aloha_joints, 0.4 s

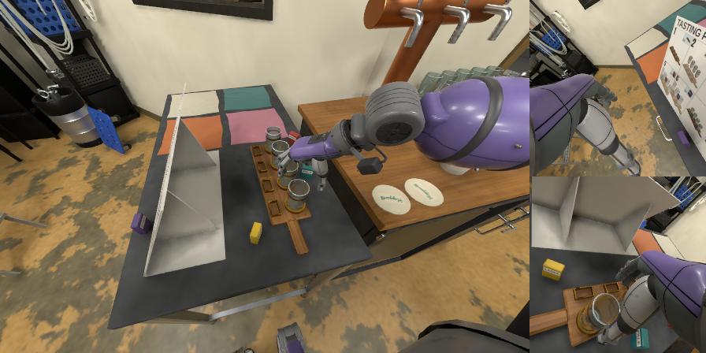R joints 88 84 -69 139 74 -53 18, 380 -203 992, 0 0 -100, 76 65 0, 85, tips 15 -3 124, 24 96 125, 6 96 126, -10 40 66. L joints 95 68 -32 120 76 -102 40, 450 300 1184, 0 0 -100, -100 0 0, 96, tips 15 12 123, 21 -106 124, 4 -106 125, -13 -107 122. Torso joints 447. Base. Head -20 50. Camera 152 -26 1327, 61 -22 -77, -34 -94 0
[1.661, 1.188, -0.552, 2.091, 1.330, -1.786, 0.702, 1.00, 0.015, 0.012, 0.123, 0.021, -0.106, 0.124, 0.004, -0.106, 0.125, -0.013, -0.107, 0.122, 1.536, 1.461, -1.198, 2.421, 1.295, -0.930, 0.307, 0.88, 0.015, -0.003, 0.124, 0.024, 0.096, 0.125, 0.006, 0.096, 0.126, -0.010, 0.040, 0.066, 0.447, 0.000, 0.000, 0.000, -0.348, 0.871]

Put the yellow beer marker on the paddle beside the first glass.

[1.661, 1.188, -0.552, 2.091, 1.330, -1.786, 0.702, 1.00, 0.015, 0.012, 0.123, 0.021, -0.106, 0.124, 0.004, -0.106, 0.125, -0.013, -0.107, 0.122, 1.558, 1.464, -1.173, 2.423, 1.338, -0.959, 0.300, 0.88, 0.015, -0.002, 0.124, 0.024, 0.097, 0.125, 0.006, 0.096, 0.126, -0.010, 0.040, 0.066, 0.447, 0.000, 0.000, 0.000, -0.349, 0.869]
